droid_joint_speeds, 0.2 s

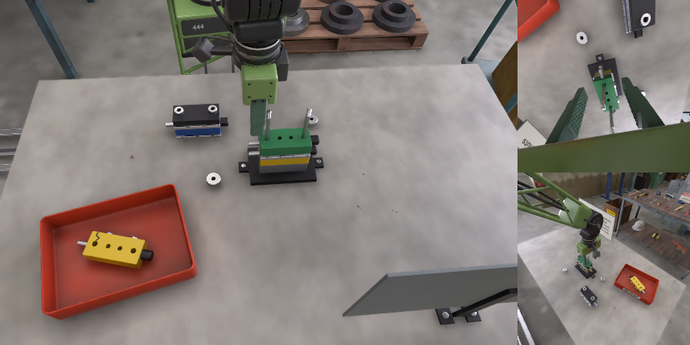R joints 1 26 102 1 52 -84, 798 -13 154, 0 1 -100, -99 12 0, 59. Torso joints 631. Base. Camera 1205 -108 638, -52 13 -85, 21 98 3

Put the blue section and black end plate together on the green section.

[0.26, -0.03, 0.32, 0.00, -0.28, -0.26, 0.43, 0.000, 0.000, 0.000, 0.00]
